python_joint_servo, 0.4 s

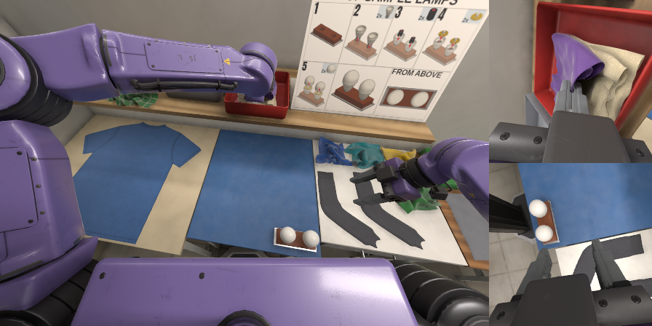R joints 114 116 77 138 -37 -107 -20, 310 -336 330, 8 41 -91, 98 -20 0, 60. L joints 130 12 66 94 -83 -69 10, 597 -42 473, 75 -12 -65, -64 10 -76, 4. Torso joints 838. Base. Head 0 57. Camera 120 0 780, 54 0 -84, 0 -100 0
right.servo_j([1.982, 2.022, 1.337, 2.400, -0.638, -1.875, -0.342])
right.gripper.move(0.060)
left.servo_j([2.268, 0.213, 1.151, 1.648, -1.449, -1.200, 0.172])
left.gripper.move(0.004)
torso.move(0.838)
base.move(0.000, 0.000, 0.000)
head.move(0.000, 1.001)

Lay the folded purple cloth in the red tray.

left.servo_j([2.273, 0.221, 1.154, 1.671, -1.379, -1.217, 0.159])
left.gripper.move(0.006)
head.move(0.002, 1.002)
